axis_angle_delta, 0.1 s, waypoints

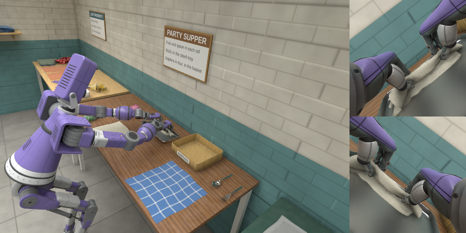R 806 -49 32, 50 9 -86, 84 21 50, 4, tips 16 31 126, 22 51 126, 4 50 127, -12 47 122. L 806 67 33, 50 -8 -86, -84 21 -51, 10, tips 16 -26 126, 21 -53 126, 3 -50 127, -13 -47 122. Base. Camera -117 -1212 937, 57 68 -46, 79 -61 7

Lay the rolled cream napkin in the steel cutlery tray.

right position: 0.0 0.0 0.0; gripper: 0.0; thumb: 0.1 2.3 -0.7; index: -0.1 -1.0 -0.4; middle: 0.0 -0.7 -0.3; ring: 0.0 0.1 0.0
left position: 0.0 0.0 0.0; rotation: 0.15 0.98 0.11 0.3; gripper: 0.0; thumb: 0.0 -1.5 -0.3; index: -0.1 0.8 -0.3; middle: 0.1 0.6 -0.3; ring: 0.0 -0.1 0.0
base: 0.0 0.0 0.0
